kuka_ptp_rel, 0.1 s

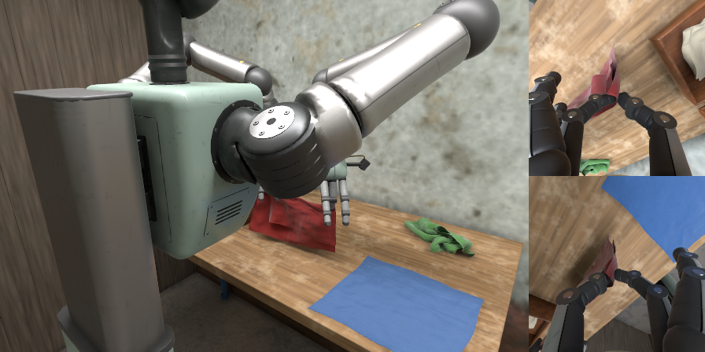R joints 124 29 -116 126 -68 21 -39, 406 -124 163, -3 -2 -100, -73 -68 4, 0, tips 0 -13 145, 23 78 145, 0 2 143, -23 90 140. L joints 123 26 -114 123 -68 20 51, 422 99 167, -1 1 -100, 70 72 0, 0, tips 0 9 143, 23 -78 145, 0 -8 145, -23 -78 145. Torso joints 727. Base. Camera -295 -513 520, 72 62 -32, 65 -76 -2

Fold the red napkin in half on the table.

R: PTP_REL {A1 -0.19, A2 0.16, A3 0.34, A4 0.11, A5 -0.37, A6 -0.04, A7 3.66}
L: PTP_REL {A1 0.12, A2 0.03, A3 -0.20, A4 -0.18, A5 0.07, A6 0.30, A7 -3.72}
